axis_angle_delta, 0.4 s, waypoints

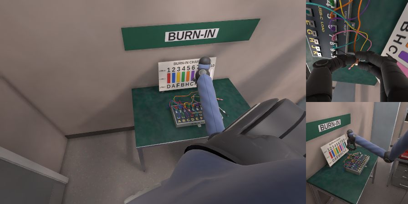R 546 -827 157, -7 -19 -98, 94 -34 -1, 0, tips 0 -13 159, 15 4 160, -15 13 161. Base. Head -35 50. Camera 118 -54 954, 52 -36 -77, -57 -82 0

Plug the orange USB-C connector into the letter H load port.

position: -4.6 -2.3 1.9; rotation: -0.55 -0.55 -0.63 20.2; thumb: 0.0 0.8 -0.4; index: 0.0 -0.4 -0.2; middle: 0.0 -0.8 -0.4
base: 0.0 0.0 0.0
head: 0.1 -0.1
